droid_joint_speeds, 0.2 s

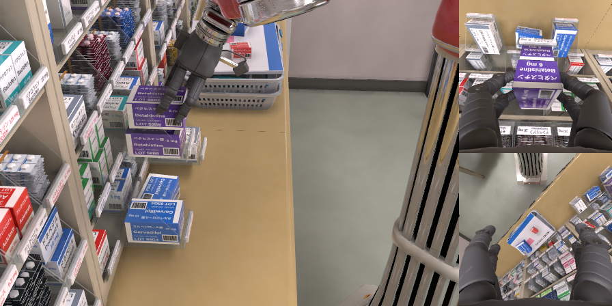R joints 104 -2 -68 59 92 -115 -26, 516 50 642, 0 0 -100, 0 100 0, 126, tips 18 -74 147, 18 74 147, -18 74 147, -18 -74 147. L joints 23 91 -49 126 44 -69 6, 383 515 301, 34 35 -88, -72 69 0, 65, tips 18 43 146, 18 -38 146, -18 -38 146, -18 42 147. Torso joints 703. Camera -354 1009 806, 62 -53 -58, -65 -76 -1

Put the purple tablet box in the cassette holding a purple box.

[0.00, 0.00, 0.00, 0.00, 0.00, 0.00, 0.00, 0.00, 0.000, 0.000, 0.000, 0.000, 0.000, 0.000, 0.000, 0.000, 0.000, 0.000, 0.000, 0.000, -0.03, -0.07, -0.03, -0.08, -0.07, 0.03, -0.01, 0.60, 0.000, 0.000, 0.000, 0.000, 0.000, 0.000, 0.000, 0.000, 0.000, 0.000, 0.000, 0.000, 0.000]
